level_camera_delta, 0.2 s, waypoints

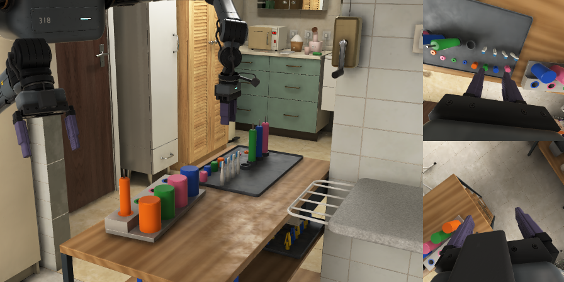R -338 325 1016, 25 89 -37, -80 -3 -60, 94. L 59 414 1616, 0 100 0, -45 0 -89, 40. Camera 619, 0 29 96, 100 -1 0

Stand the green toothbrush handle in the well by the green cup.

R500500500500500500500 L533504545500501500500
